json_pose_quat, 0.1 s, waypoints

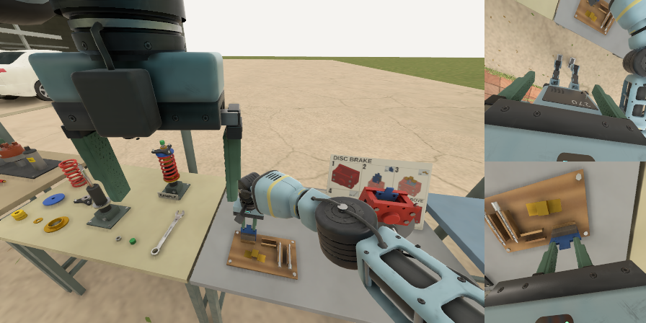R 595 -26 99, 0 0 -100, 19 98 0, 32. L 290 71 562, 0 0 -100, 0 -100 0, 110. Base. Camera 149 0 684, 84 0 -54, 0 -100 0
{"right": {"position": [0.595, -0.026, 0.099], "rotation": [0.001, 0.097, 0.995, -0.001], "gripper": 0.032}, "left": {"position": [0.290, 0.071, 0.562], "rotation": [0.001, 1.000, 0.001, 0.000], "gripper": 0.110}, "base": [0.000, 0.000, 0.000]}

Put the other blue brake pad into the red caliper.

{"right": {"position": [0.595, -0.026, 0.097], "rotation": [0.003, 0.104, 0.995, 0.000]}}
